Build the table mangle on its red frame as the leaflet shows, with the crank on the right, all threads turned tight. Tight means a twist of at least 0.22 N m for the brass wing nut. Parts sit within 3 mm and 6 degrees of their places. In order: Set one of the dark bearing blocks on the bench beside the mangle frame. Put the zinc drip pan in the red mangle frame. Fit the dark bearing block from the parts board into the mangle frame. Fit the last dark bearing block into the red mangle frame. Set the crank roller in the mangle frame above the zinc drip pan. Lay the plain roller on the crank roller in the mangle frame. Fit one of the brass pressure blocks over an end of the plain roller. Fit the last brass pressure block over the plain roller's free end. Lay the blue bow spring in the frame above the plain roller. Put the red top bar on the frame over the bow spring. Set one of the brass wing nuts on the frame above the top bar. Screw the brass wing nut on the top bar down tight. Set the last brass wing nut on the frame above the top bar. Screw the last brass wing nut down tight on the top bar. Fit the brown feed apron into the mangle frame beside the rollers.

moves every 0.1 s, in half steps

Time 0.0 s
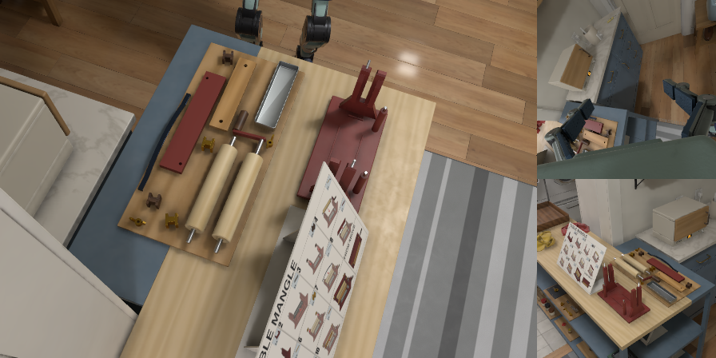C565 R477696539425561474494533594138e530619638

R500500500500500500497
R496504491497502497500
R489508478490506492492
R482518463486508485500
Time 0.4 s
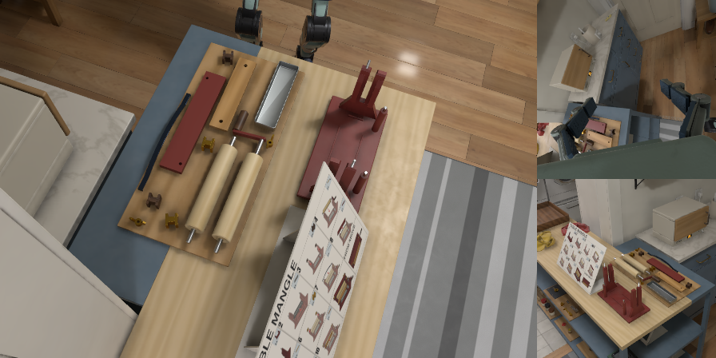C565 R476696537426562474497536593130e530619636

R475530452483510477496
R477534450483512471500
R479534451485512469496
R480532455486510466500
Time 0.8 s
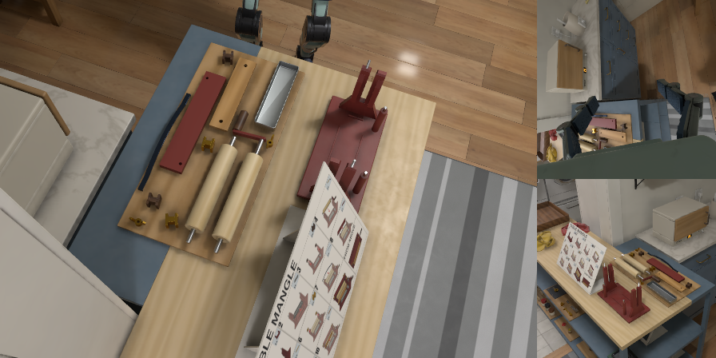C565 R471704525439574472516546587122e532616624

R481532459488510464496
R483532459490512463500
R483530459492512465496
R480530457495512466500
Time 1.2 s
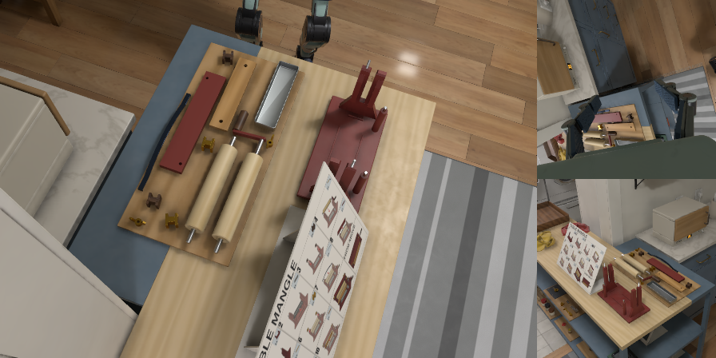C565 R466711516459587472537544582113e533615609

R478532456495514466495
R477536450495518466500
R476540446493522469493
R472548441492524473500
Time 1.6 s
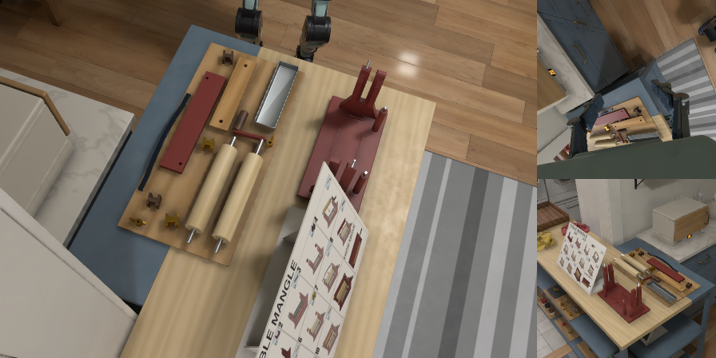C565 R461718507475593474556536575103e534620585

R469552435491528479492
R468556429490532484500
R467558427489534488492
R464558428488536490500
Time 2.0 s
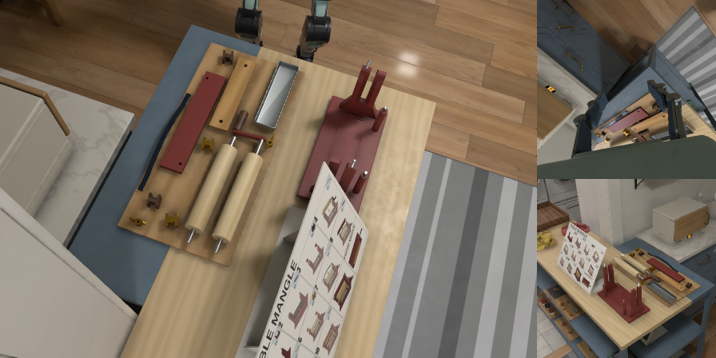C565 R453732490481594473578531554087e527630564

R464560428486536493491
R466558430483534496500
R468558429479532497492e482550449
R466556432476532495500
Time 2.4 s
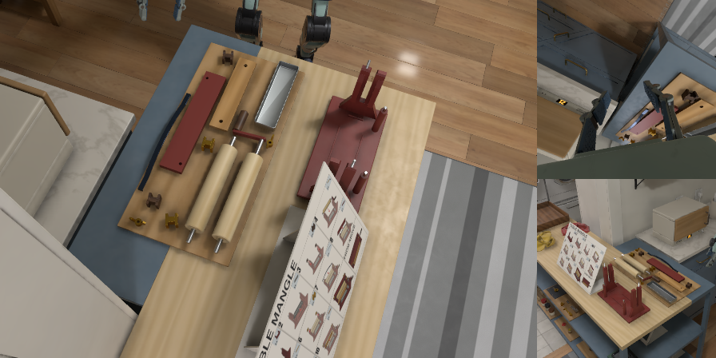C565 R445745474478591466590533529074e522642550

R467554436476530493494
R470550437475528487500
R472548441476526483494
R473548443477524479500
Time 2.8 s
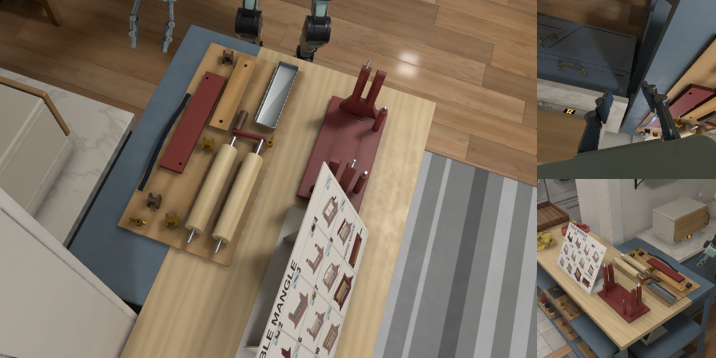C565 R438755462478588457596527507063e513653543

R474548440478522476494
R475546444484520475500
R476546448488520472500
R480542457491518477500
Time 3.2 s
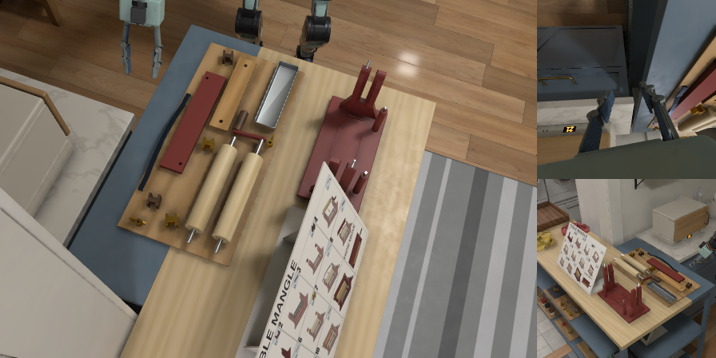C565 R432767449488586450599506488057e501669538

R488530472492514483500
R498514484494508491500
hold
R502500498
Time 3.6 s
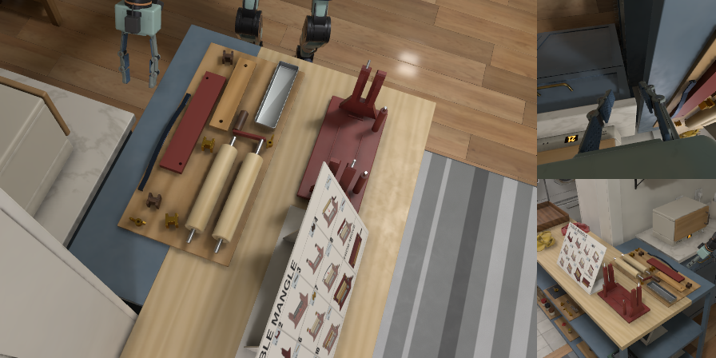C565 R431770446491585448598500483057e497676537

hold
R500500500
R500496500
R500482500e503484497
R500464500e503468497
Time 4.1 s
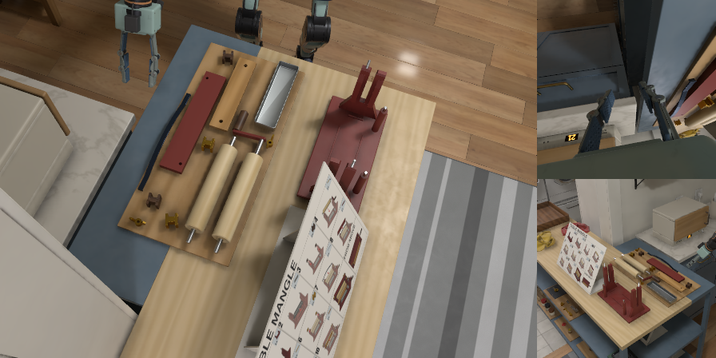C565 R431769446491585448598500483057e497675537

R502452500e502458500
R500460502e500462500
R500462500e500464500
R500466500e500466500
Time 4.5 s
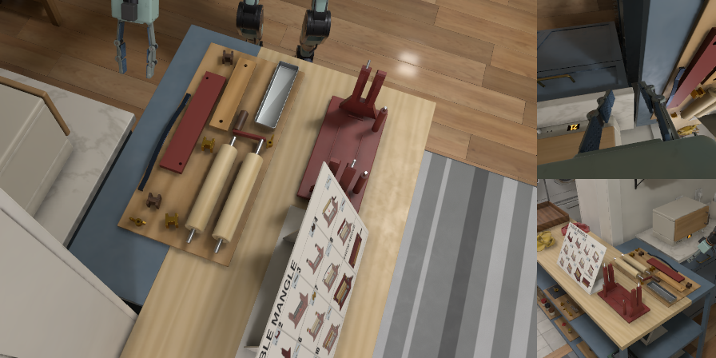C565 R431759446491585448598500483057e498666537

R500466500e498466498
R500468500e498466498
R500478500e498474498
Re498486498
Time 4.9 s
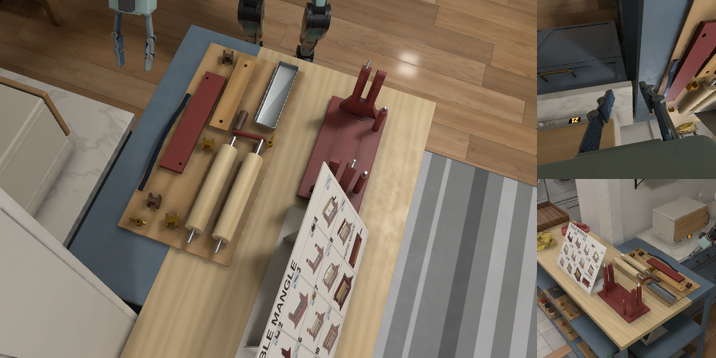C565 R431753446491585448598500483057e497659537

hold
hold
hold
hold
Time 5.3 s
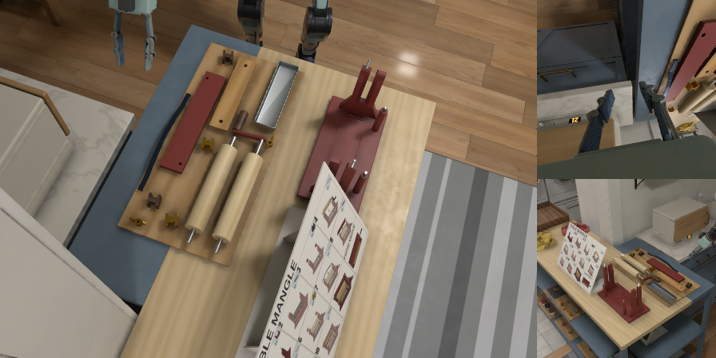C565 R431752446491585448598500483057e497659537

B502501500
R500500500 B508503500
B518506500
B528509500
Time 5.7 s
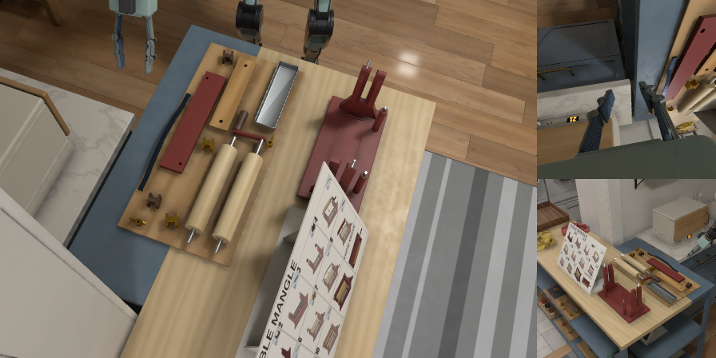C565 R432752444491585447598500483057e498658533

B538513500
B546516500
B553518500
B558519500
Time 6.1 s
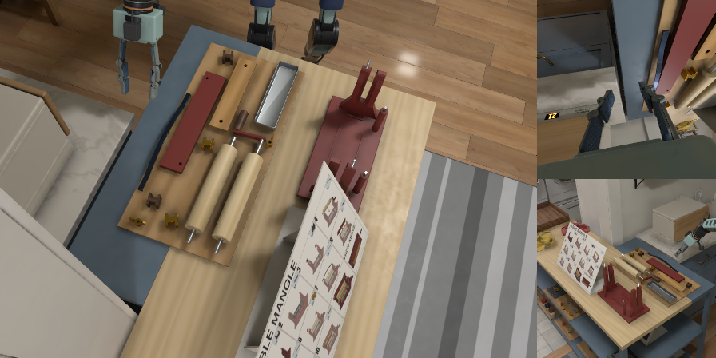C565 R436752426491585447598500483057e503658514

B562520500
B562521500
B560521500
B559520500
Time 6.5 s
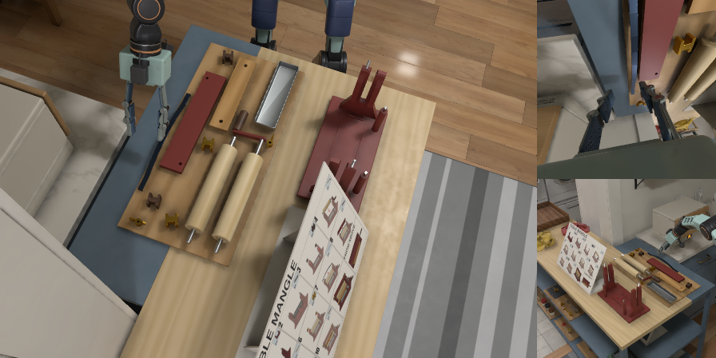C565 R444752395491585448598500483057e510659486

B555518500
B549516500
B540514500
B532511500
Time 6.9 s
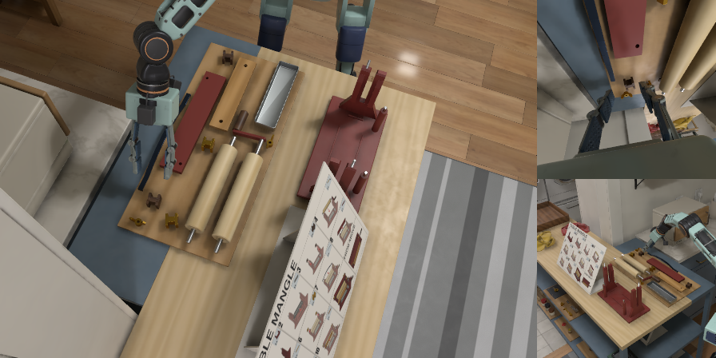C565 R449753372491585448598500483057e516659463

B522507500
B512504500
hold
hold
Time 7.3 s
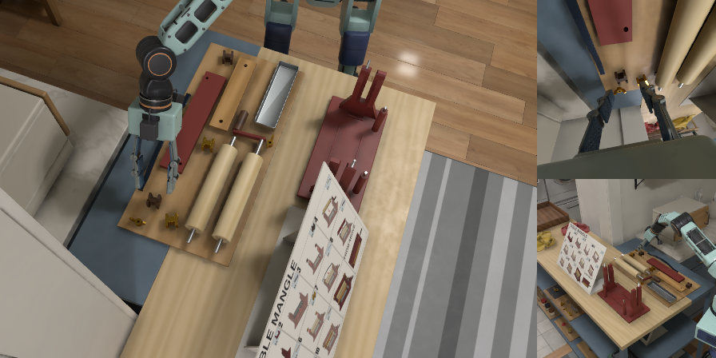C565 R451753366491585448598500483057e517659457

hold
hold
hold
hold
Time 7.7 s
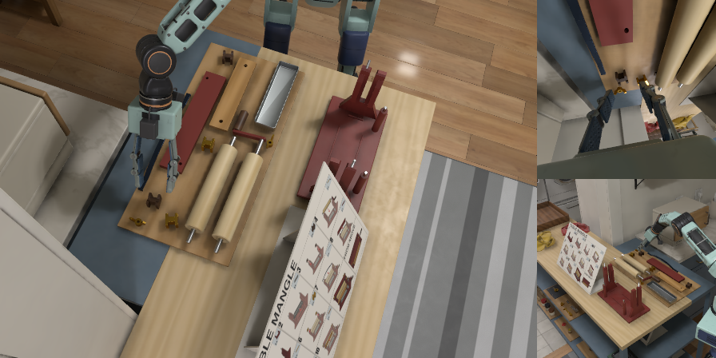C565 R451752366491585448598500483057e517658457

R496516499500500500493
R491534496500500500488
R489542494
R490540492
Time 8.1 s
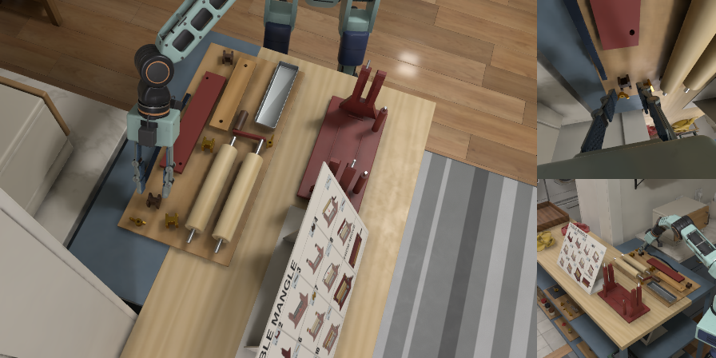C565 R449758365491585448599500483045e515664456

R493536489500500500500
R495530487
R497522486
R498514490
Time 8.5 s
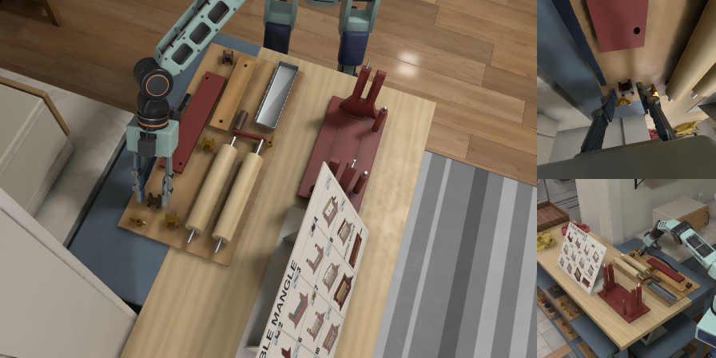C565 R448765362491585448599500483045e513672455

hold
hold
hold
R502500500500500500470
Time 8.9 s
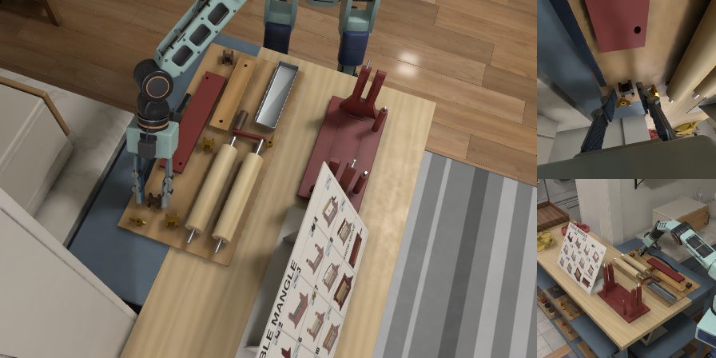C565 R448766362491585448599500483045e513673455

hold
hold
hold
hold
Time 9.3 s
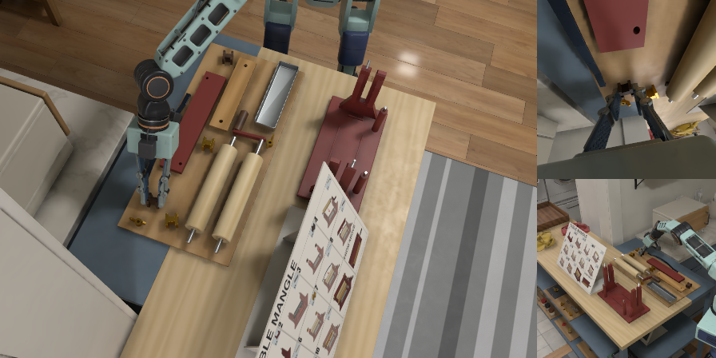C565 R448766362491585448599500483026e513673455

hold
hold
hold
R500484500
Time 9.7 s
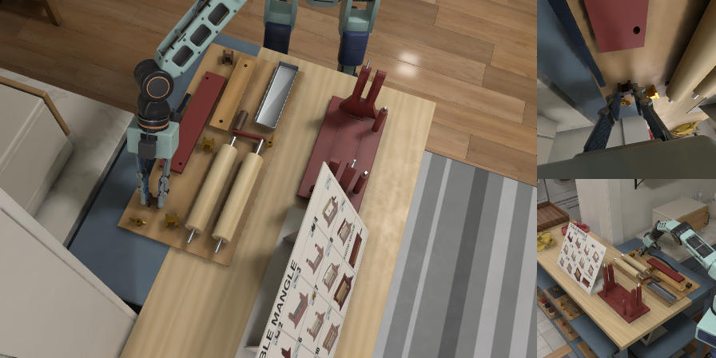C565 R448766362491585448599500483026e513673455

R504468501
R530452508
R559448518504500501500
R583450525509500504500
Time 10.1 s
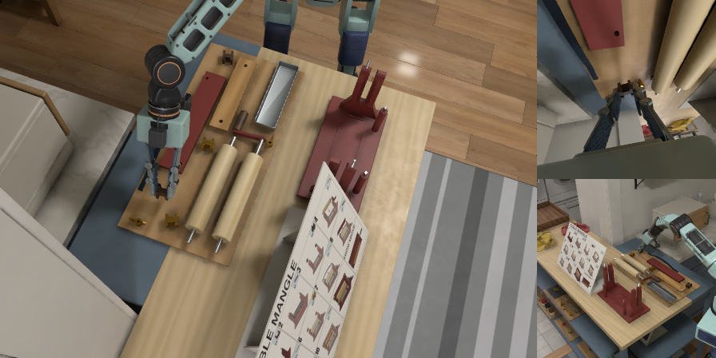C565 R457755364490585449598501483026e519660456

R599464529515502505500e594420491
R601476531519502504500e603440492
R603482530519502504500e600452496
R603488532513502501500e585452506
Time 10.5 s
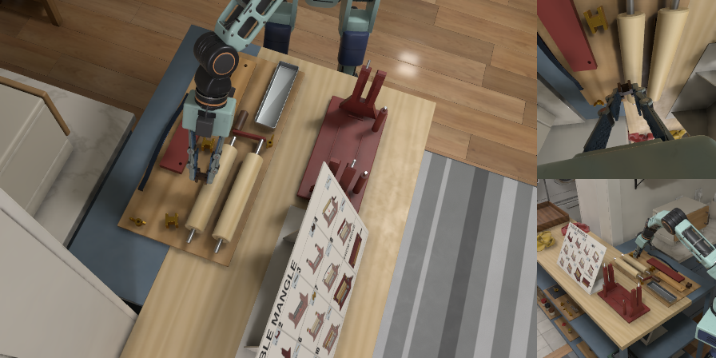C565 R476750370487590458598506482026e539645455

R607492532505500497500e569448517
R609498531497498495500
R607506530489498494500
R605514528485498495500
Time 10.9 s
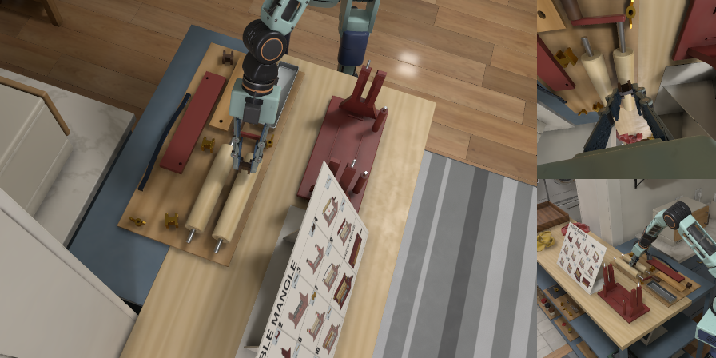C565 R503750377489588453598503482026e550632462

R598520527487498495500
R572522521493498495500
R541520511498498498500e462496515
R526524508e451506509
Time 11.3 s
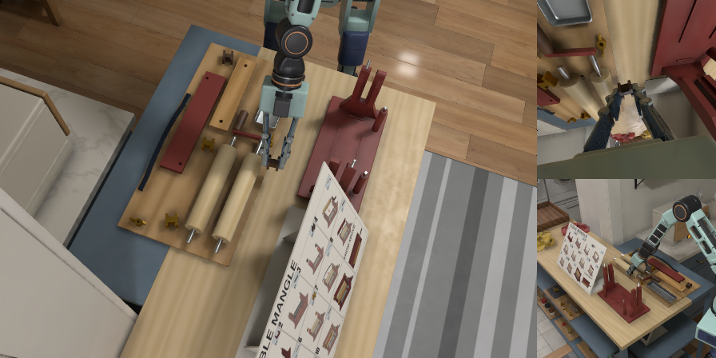C565 R516754381491585449599501483026e541626469

R527526510e418512516
R526520508
R520520506498500498500
R519528502
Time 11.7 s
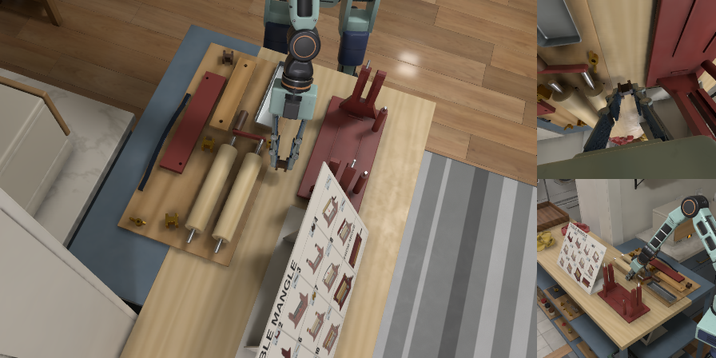C565 R522759383490585448599501483026e526629471

R510526500
R504514499
hold
hold
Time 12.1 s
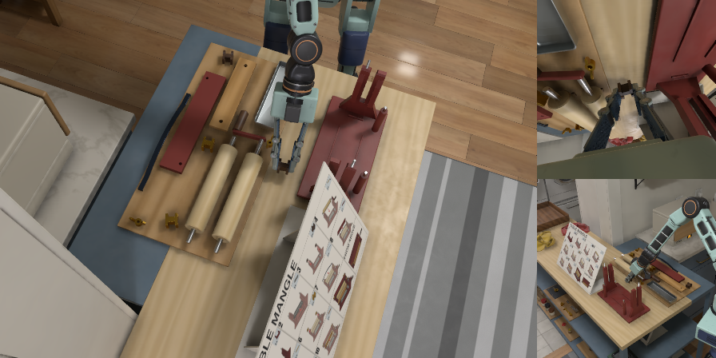C565 R523763383491585448599500483026e521633471

R502510498
R503520495
R503522495
R500518498
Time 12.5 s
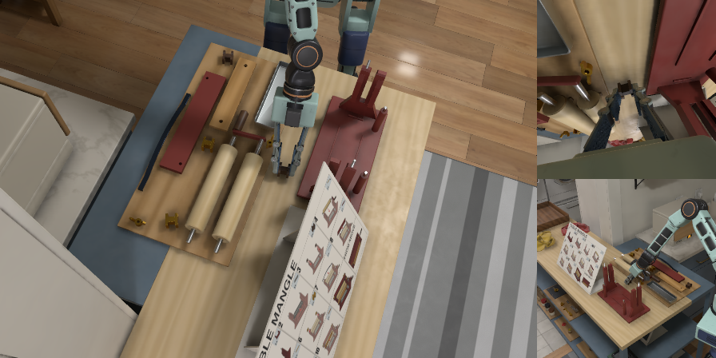C565 R523767382491585448599500483026e519636469

R500512500
R500508500
hold
R500502500
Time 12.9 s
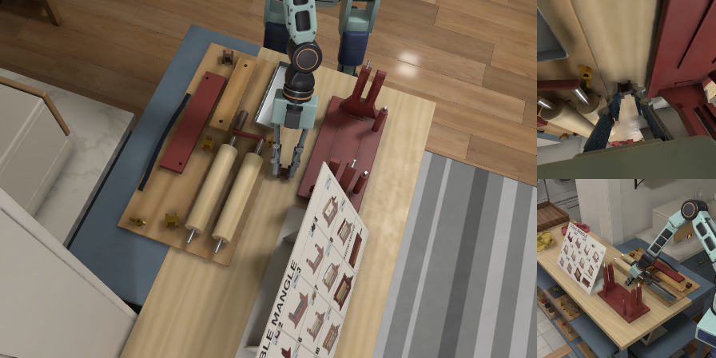C565 R523768382491585448599500483026e518638469

hold
hold
R500500500500500500513
hold
hold
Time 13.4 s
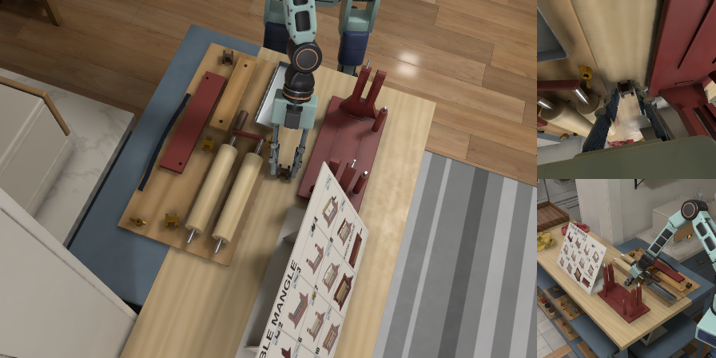C565 R523768382491585448599500483039e518638469

hold
hold
hold
R500486500
R500472502500500500506
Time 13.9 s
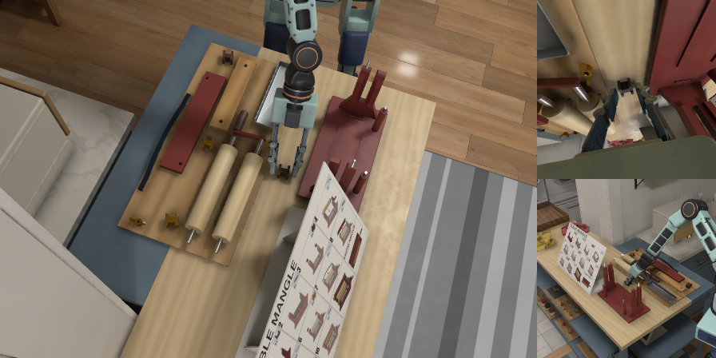C565 R523766382491585448599500483039e519637469

R500464516504500499500
R497466531510502498500
R496466536510504498515e615444501
R498470535507504496500e622458497
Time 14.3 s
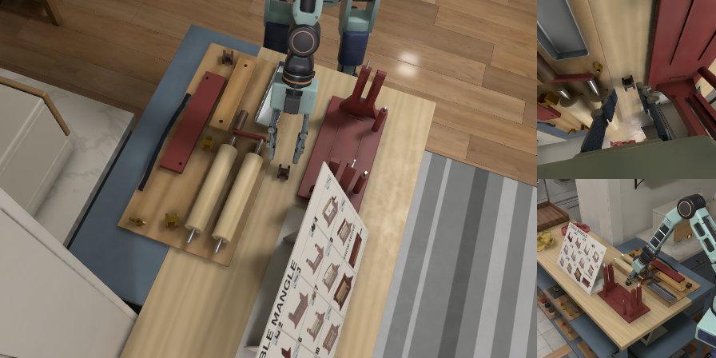C565 R523758388492587452598499481050e534626471

R495478544510504498500
R495486552512506497500
R494486555512506497510
R490484574516506498500
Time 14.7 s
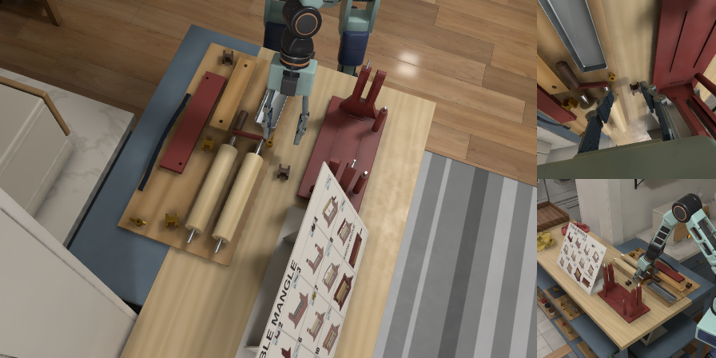C565 R521754400493591460597498478064e552620473

R491482590518508498513
R489486599518510496500
R486494595518508496511
R487506589520508496500
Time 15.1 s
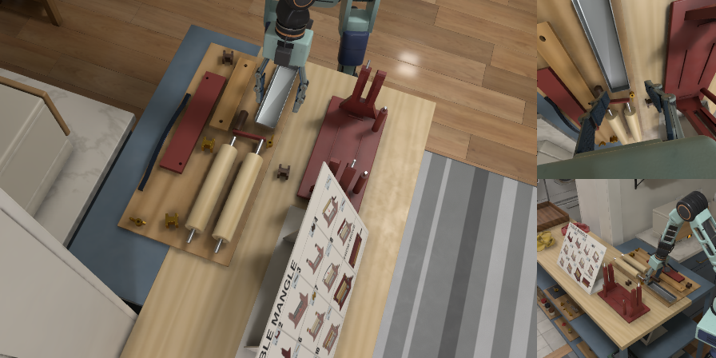C565 R519751421493596472596498471081e558614480

R490516574518508496505
R491526543512504499500
R494528520508502500500e507518476
R499516504
